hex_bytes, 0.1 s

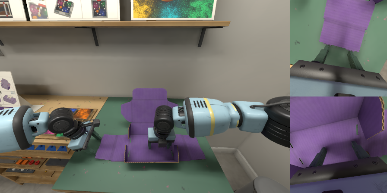R 68 473 272, 0 100 7, 100 0 3, 80. L -237 465 273, 29 95 11, 5 10 -99, 60. Base. Head 2 34. Camera 488, 0 55 83, 100 0 0

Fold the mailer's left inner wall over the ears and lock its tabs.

80080080080080080046B82A7FC8007D39257E8758800800800800800
